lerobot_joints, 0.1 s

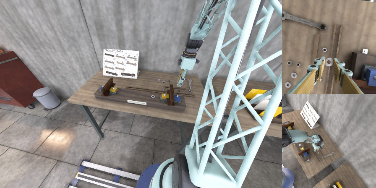R joints 34 24 112 0 42 -93, 591 -373 115, 2 -2 -100, -86 51 -3, 28. Torso joints 10. Base. Head -20 42. Camera 59 182 597, 70 -25 -66, -34 -94 0
{"j1.pos": 33.6, "j2.pos": 24.2, "j3.pos": 112.3, "j4.pos": -0.2, "j5.pos": 41.8, "j6.pos": -92.7, "grip.pos": 16, "t1.pos": 10.4, "forward.pos": 0.0, "left.pos": 0.0, "turn_left.pos": 0.0, "pan.pos": -19.7, "tilt.pos": 41.7}

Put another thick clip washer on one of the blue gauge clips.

{"j1.pos": 32.9, "j2.pos": 19.5, "j3.pos": 117.8, "j4.pos": 0.1, "j5.pos": 42.7, "j6.pos": -92.3, "grip.pos": 0, "t1.pos": 10.4, "forward.pos": -0.1, "left.pos": -0.1, "turn_left.pos": 0.0, "pan.pos": -19.7, "tilt.pos": 41.7}
